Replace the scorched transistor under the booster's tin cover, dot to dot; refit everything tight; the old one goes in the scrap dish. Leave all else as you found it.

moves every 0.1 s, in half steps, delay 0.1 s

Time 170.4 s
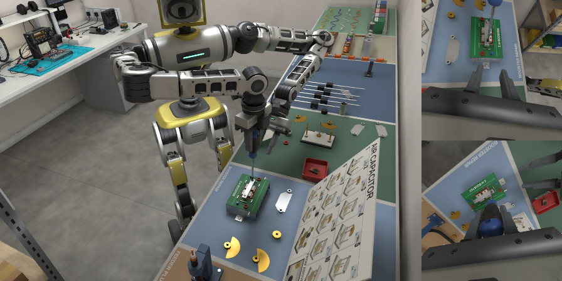C537 R521645427500600500577500564033e449583419 L531669450457571444420499561034e597609535

R498504498500620500500
R498504500500620500500
R498504500500620500500
R498502500500604500500e500484504
R500494500500524500500
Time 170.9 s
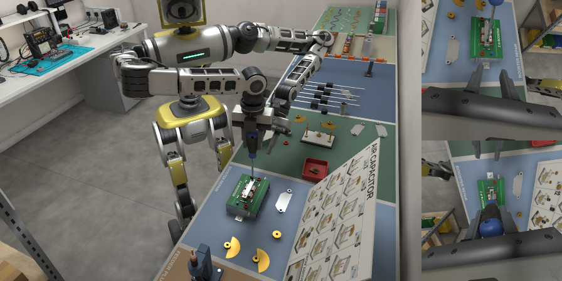C537 R520645427500600500588500452033e449580420 L531669450457571444420499561034e597609535

R502486500500440500500
R502488500500400500500
R502498500500392500500
R502502500500392500500
R502502500498392500500
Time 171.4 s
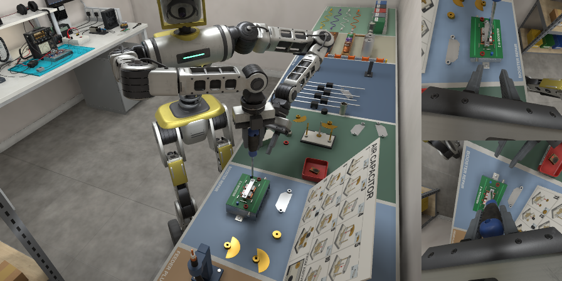C537 R521644427500600500595500532033e449582419 L531669450457571444420499561034e597609535

R502500500498392500500
R502500502500392500500
R502500502500392500500
R500500502500392500500
R500500502500392500500
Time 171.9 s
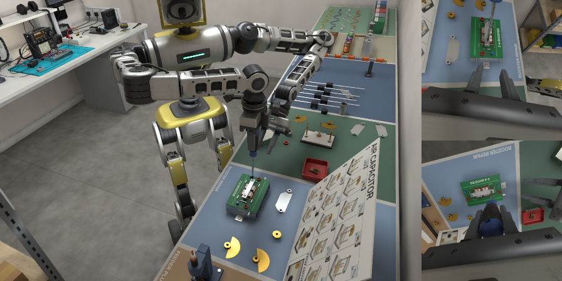C537 R521644427500600500532500595033e450584419 L532669450457571444420499561034e597609535

R500500502500392500500
R500498502500392500500
R500498502500394500500
R498500502500392500500
R498500502500392500500
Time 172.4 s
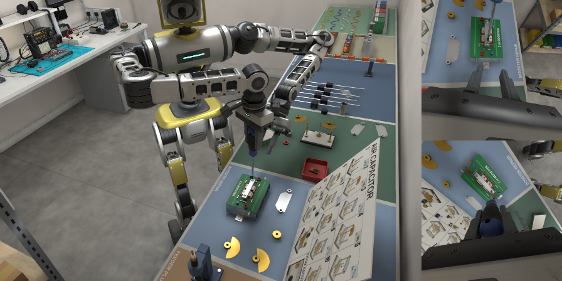C537 R521644428500600500428500569033e449587418 L532669450457571444420499561034e597609535

R498500500500392500500
R498500500500392500500
R498500500500392500500
R498500500500392500500
R498500500500392500500
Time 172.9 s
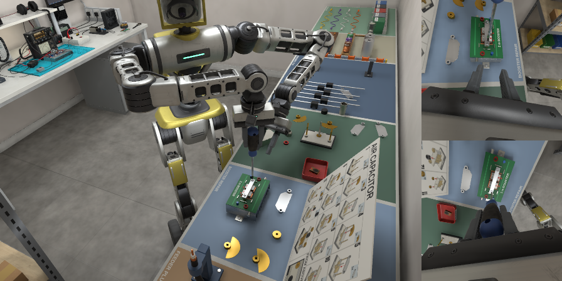C537 R520644428500600500403500475033e449589418 L531669450457571444420499561034e597609535

R498500500498392500500e500496500
R498506498498392500500
R498512498500400500500
R500510500500438500500
R500504500500478500500
